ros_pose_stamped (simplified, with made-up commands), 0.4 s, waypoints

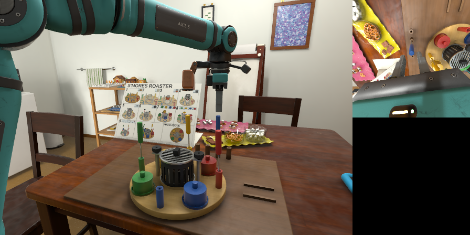R 718 -305 205, 1 0 -100, -97 -24 -1, 30. Camera 36 -459 359, 87 41 -27, 42 -91 -3
pose: {position: {x: 0.7181, y: -0.3048, z: 0.2050}, orientation: {x: -0.788, y: 0.615, z: -0.001, w: 0.002}}
gripper: {position: 0.0301}

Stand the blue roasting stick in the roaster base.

pose: {position: {x: 0.7167, y: -0.3043, z: 0.1486}, orientation: {x: -0.788, y: 0.615, z: -0.001, w: 0.002}}
